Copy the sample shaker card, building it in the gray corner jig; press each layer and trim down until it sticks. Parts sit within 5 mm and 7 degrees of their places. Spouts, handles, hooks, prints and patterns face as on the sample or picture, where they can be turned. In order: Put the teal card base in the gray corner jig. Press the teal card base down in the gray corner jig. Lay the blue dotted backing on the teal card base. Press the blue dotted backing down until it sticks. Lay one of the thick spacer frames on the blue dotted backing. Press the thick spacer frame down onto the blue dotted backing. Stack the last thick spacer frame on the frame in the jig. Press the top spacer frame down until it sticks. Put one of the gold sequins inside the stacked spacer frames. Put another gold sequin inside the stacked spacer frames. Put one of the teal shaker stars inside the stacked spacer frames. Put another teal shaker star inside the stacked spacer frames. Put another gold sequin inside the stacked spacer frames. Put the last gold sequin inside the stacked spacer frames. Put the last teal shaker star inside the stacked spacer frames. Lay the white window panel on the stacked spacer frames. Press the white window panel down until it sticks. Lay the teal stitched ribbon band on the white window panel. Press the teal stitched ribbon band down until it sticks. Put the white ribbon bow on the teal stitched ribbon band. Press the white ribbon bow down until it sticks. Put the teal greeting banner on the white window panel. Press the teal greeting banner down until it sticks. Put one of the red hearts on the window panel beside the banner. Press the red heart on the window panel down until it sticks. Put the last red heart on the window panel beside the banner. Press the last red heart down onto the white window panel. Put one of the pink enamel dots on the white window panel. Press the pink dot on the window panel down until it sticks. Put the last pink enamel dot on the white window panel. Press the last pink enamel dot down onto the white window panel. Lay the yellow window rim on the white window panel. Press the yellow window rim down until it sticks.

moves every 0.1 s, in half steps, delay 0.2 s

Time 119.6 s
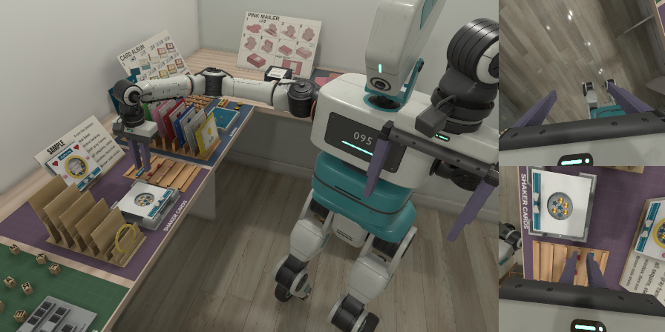C539 R419680466501600500405501532023e474626514 L568602346500600500425500566128e638557358

R491522511
R498510504
hold
R500500498
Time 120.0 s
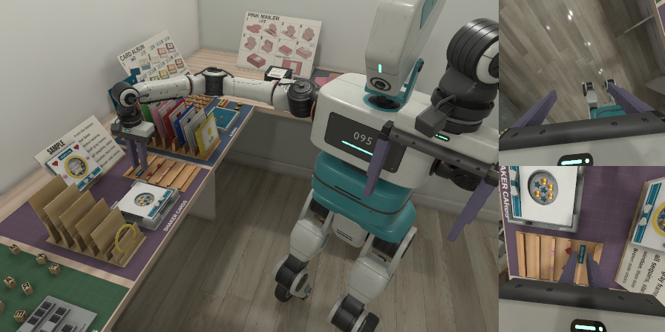C539 R415685472501600500405501532023e475626516 L568602346500600500425500566128e638557358

hold
hold
R500514500
R500526500500498500488
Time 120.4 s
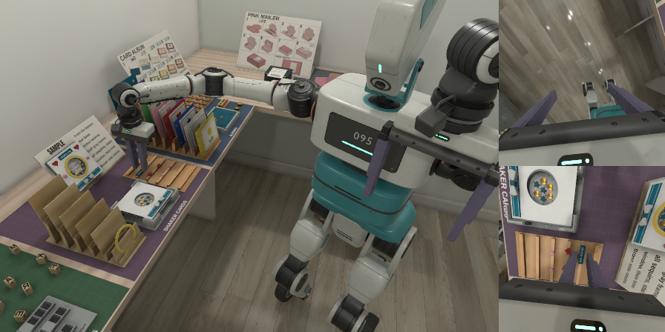C539 R415685472500600500405500532023e475626516 L568602346500600500425500566128e638557358

R500520500
hold
hold
hold
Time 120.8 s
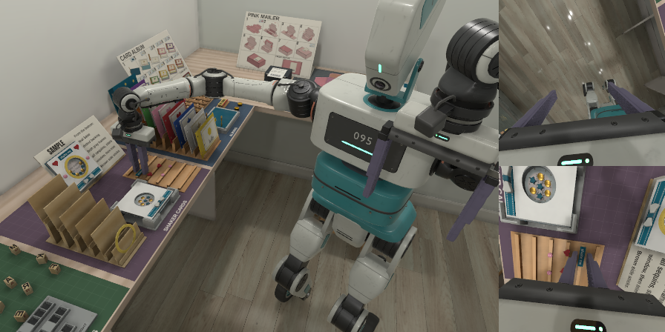C539 R415689472500600500405500531023e475627516 L567602346500600500425500566128e638557358

hold
R500496500
R500480498500502500497
R501460490500500502506
R501454464
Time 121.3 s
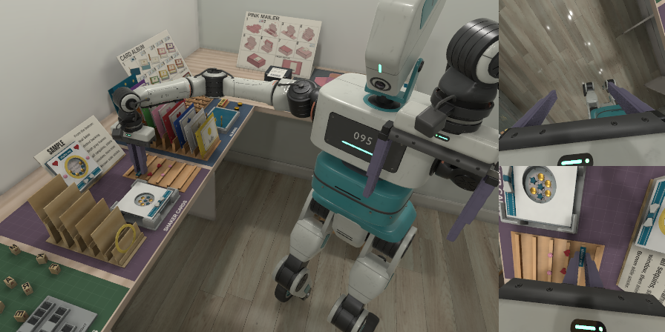C539 R415688472500600500405500531013e475627516 L568602346500600500425500566128e638557358

R502458436500500500500
R501476414
R502494404
R502502402
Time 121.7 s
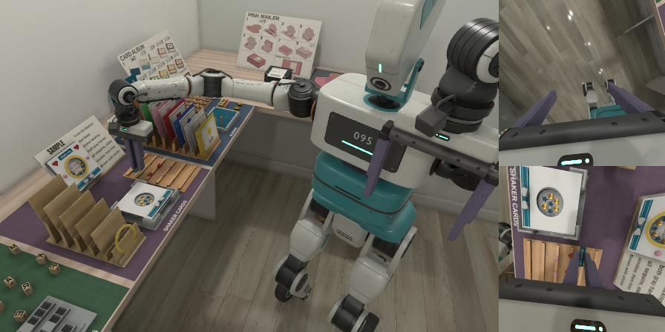C539 R415679464500600500405500531013e473626511 L568602346500600500425500566128e638557358

R502506406
R502514430
R502522458
R500518482
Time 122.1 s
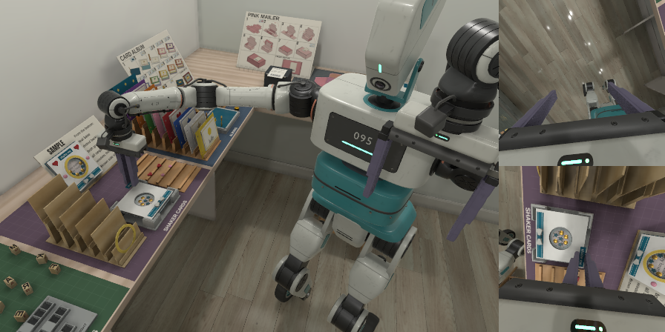C539 R416679443500600500405500531013e468628494 L568602346500600500425500566128e638557358

hold
R500500500
hold
R500500500
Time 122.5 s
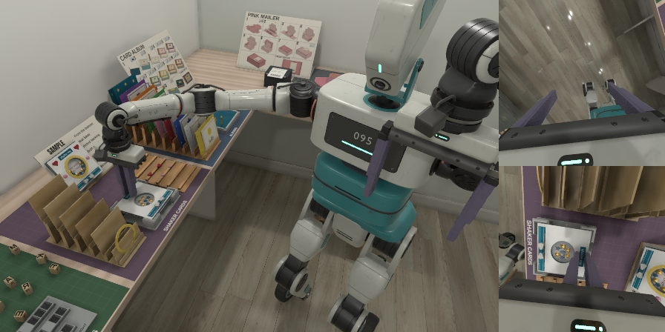C539 R416682437500600500405500531013e468629489 L567602346500600500425500566128e638557358

R500506500
R500510500500500500510
R500506500500500500507
hold
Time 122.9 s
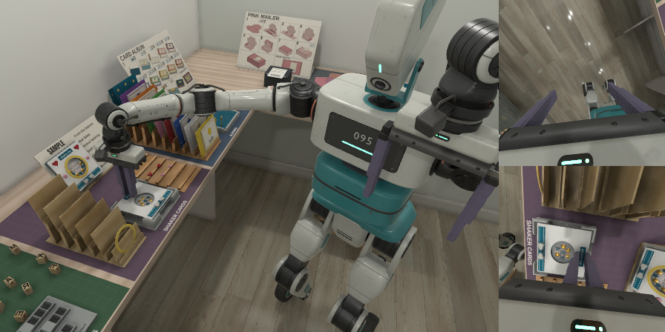C539 R416683437500600500405500531013e468630490 L568602346500600500425500566128e638557358

hold
hold
R500494500
R498490500
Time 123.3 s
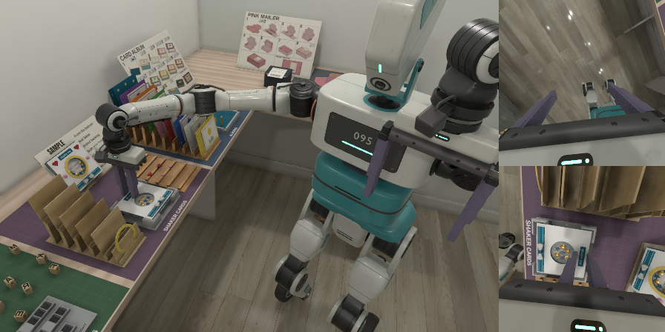C539 R416683437500600500405500531020e468630490 L568602346500600500425500566128e638557358

R486492505
R477500508
R481506506
R494508501
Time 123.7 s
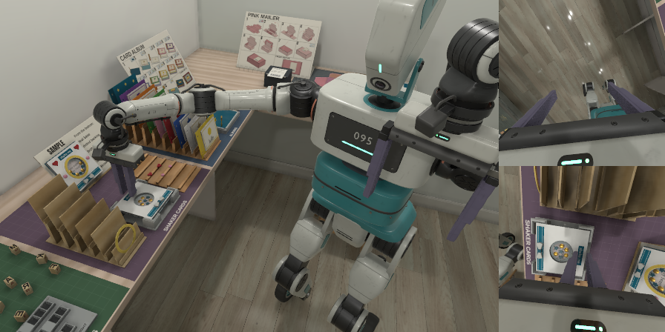C539 R414682438500600500405500531020e468629489 L568602346500600500425500566128e638557358

R500510500
R500510500
R500512500
hold
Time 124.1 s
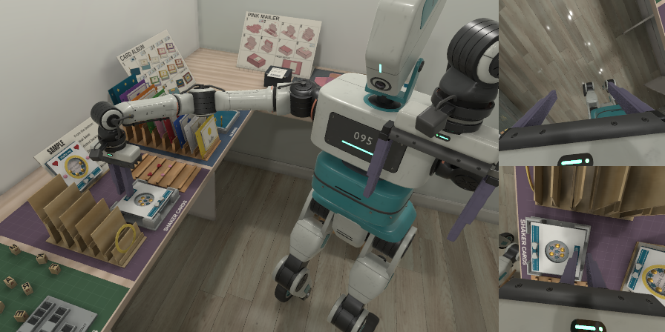C539 R413683438500600500405500531020e468629488 L568602346500600500425500566128e638557358

hold
R500498500
R500486504502500500504
R506476519500504500500
R517476540500506500500
R526486569500508500500
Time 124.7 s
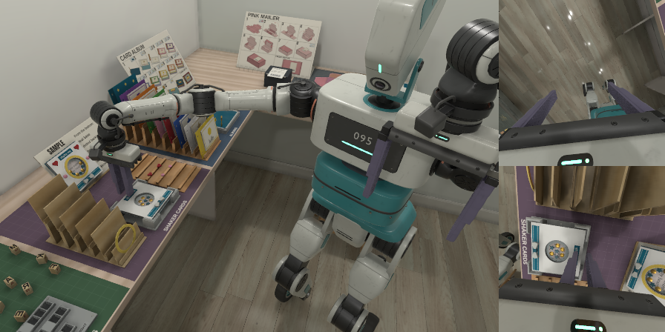C539 R412682439500600500405500531020e468629487 L567602346500600500425500566128e638557358

R534496589500510500500
R538506598500512500500
R536514591500512498500
R525526564500510498500
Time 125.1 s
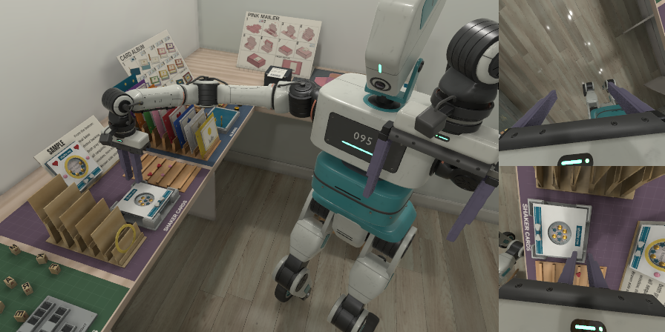C539 R418679452499600500407499537024e471628503 L567602346500600500425500566128e638557358

R513532533500508498500
R507524515
R501512506
hold
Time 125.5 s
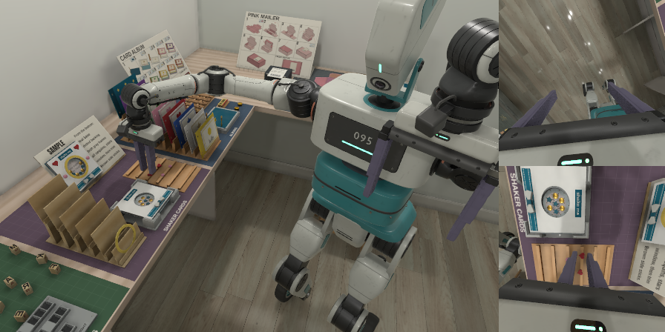C539 R423684467500600500410499544024e477626519 L568602346500600500425500566128e638557358

hold
hold
R500512500
R502522500500500500487
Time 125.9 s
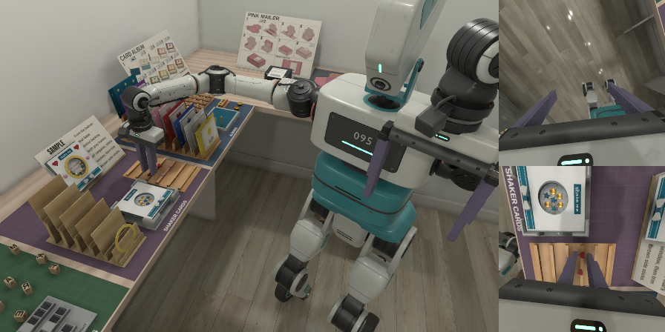C539 R424685467500600500410500544024e477626519 L568602346500600500425500566128e638557358

R502516500
hold
hold
hold
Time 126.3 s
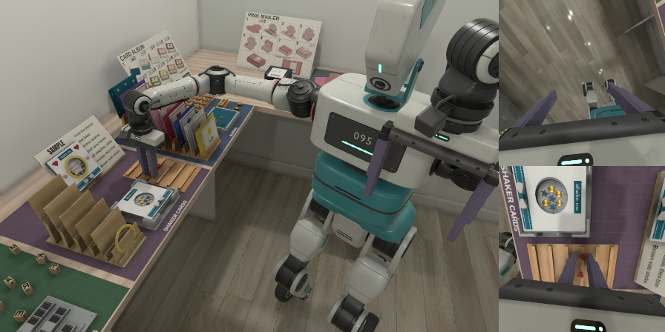C539 R424688467500600500410500544024e477626520 L568602346500600500425500566128e638557358

hold
R498498500
R498482498
R499464490500496500500
R493456467500494500500
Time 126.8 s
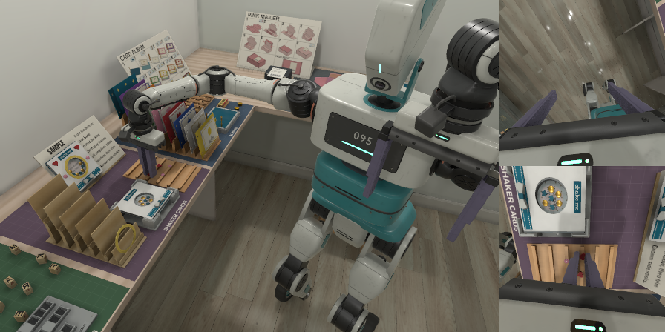C539 R424687467500600501410500544015e477626520 L568602346500600500425500566128e638557358

R485460442500492500500e475502446
R481476422500492500500
R478492412500494500500
R478502408500494500500
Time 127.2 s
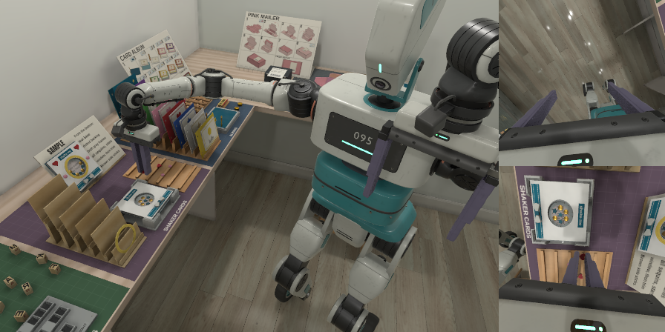C539 R421679458500600500408500540015e474626513 L568602346500600500425500566128e638557358

R478502408500492502500
R480502410500492502500
R479504416500492502500
R483512436
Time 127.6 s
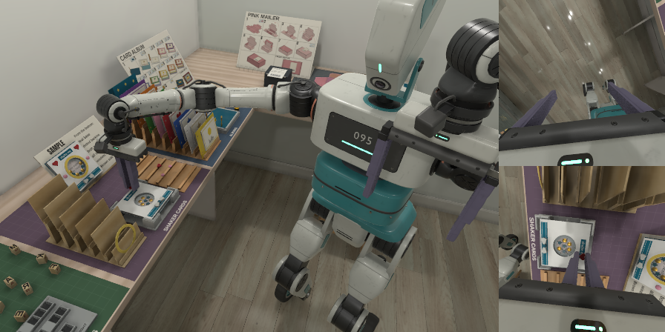C539 R417679438501600500406501535015e468628493 L568602346500600500425500566128e638557358

R489518461500496502500
R495514484
R498504496
hold
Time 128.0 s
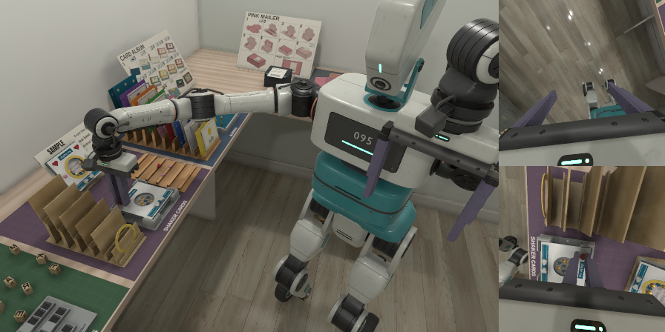C539 R414681426501600501405500531015e468627477 L568602346500600500425500566128e638557358

hold
R500506500
R500510500500500500510
R500508500500500500505
hold
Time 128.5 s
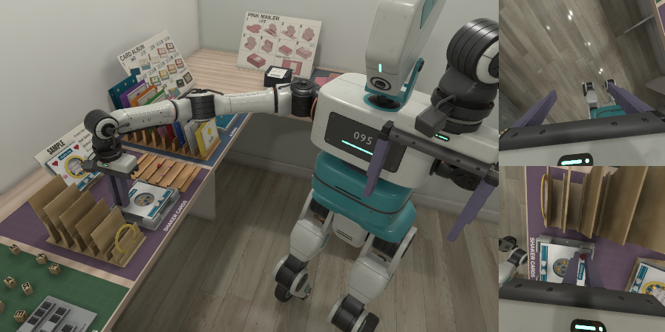C539 R414682426500600500405500531015e468627476 L568602346500600500425500566128e638557358

hold
hold
hold
hold
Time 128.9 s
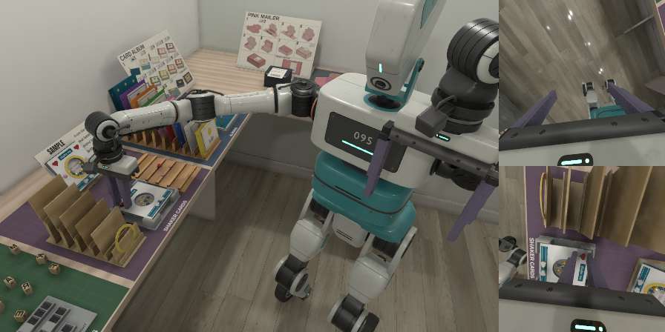C539 R414683426500600500405500531024e468628476 L568602346500600500425500566128e638557358

R500492500
R502486500
R512492495
R523500492
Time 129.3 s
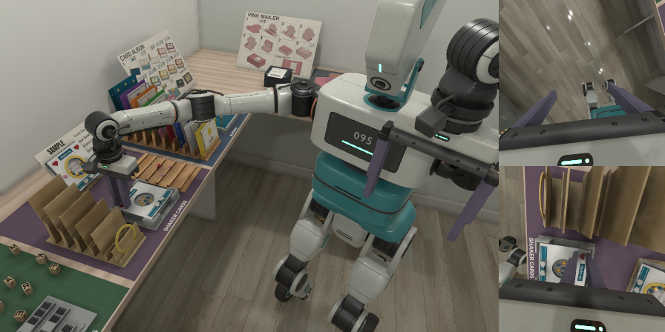C539 R414682426500600500405500531020e468628476 L568602346500600500425500566128e638557358

R518506496
R508510499
R500512498
R500512500
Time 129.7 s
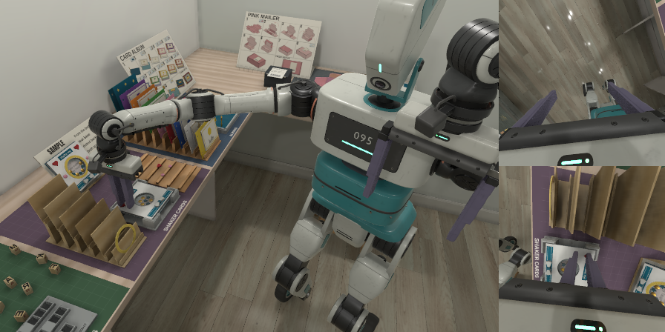C539 R417682425500600500405500531020e468628479 L568602346500600500425500566128e638557358

R500512500
hold
hold
R500498500
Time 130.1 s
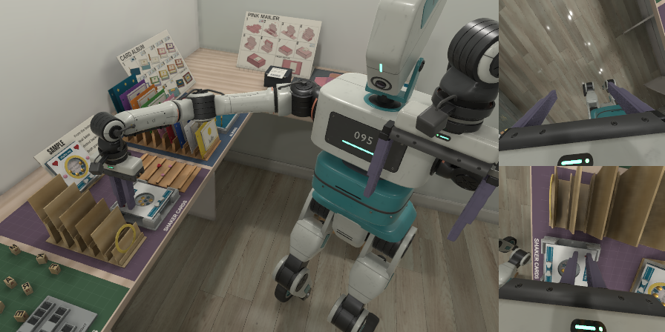C539 R417683425499600500405499531020e468629479 L568602346500600500425500566128e638557358

R500486504500500498505
R504478520500496500500
R510478543500492500500
R516488574500488500500
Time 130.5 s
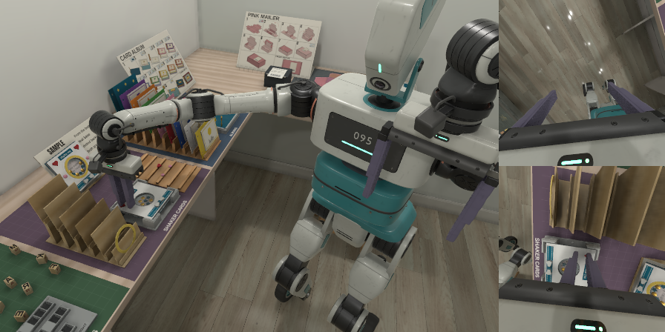C539 R417681426500600500405500531020e468628479 L567602346500600500425500566128e638557358

R520496596498486500500
R523500606498484498500
R523500608500484498500
R523500606500484498500
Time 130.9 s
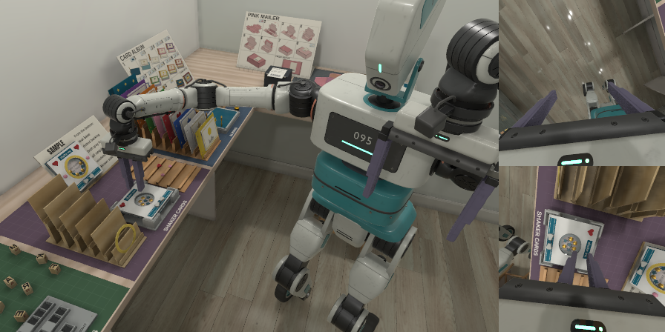C539 R421678443499600500402499522025e469628495 L567602346500600500425500566128e638557358

R523502606500484498500
R523506604500484498500
R522514596502484498500
R514526567502488500500
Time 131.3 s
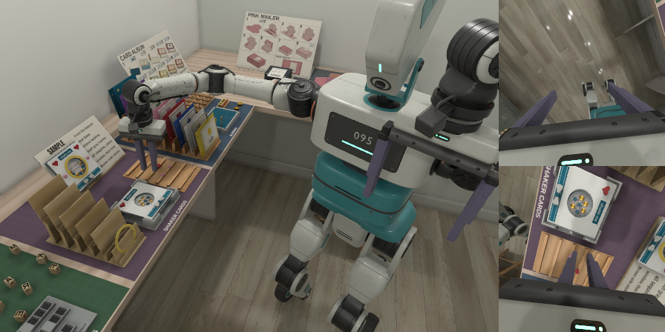C539 R426679466500600500400500510025e476625518 L568602346500600500425500566128e638557358

R507532537500492500500
R503524516
R501512506500498498500
hold
